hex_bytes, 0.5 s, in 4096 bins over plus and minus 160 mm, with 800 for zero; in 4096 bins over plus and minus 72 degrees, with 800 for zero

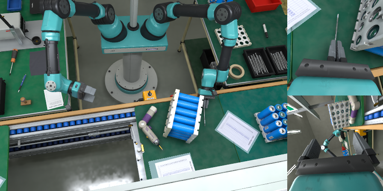R -193 1183 533, 95 19 -26, -19 98 4, 94. L 472 1378 572, -4 56 -83, -100 1 6, 3. Camera 2257, 6 91 42, 100 -7 0

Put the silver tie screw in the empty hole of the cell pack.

800800800800800800000CC77324FE8728D4871FFF
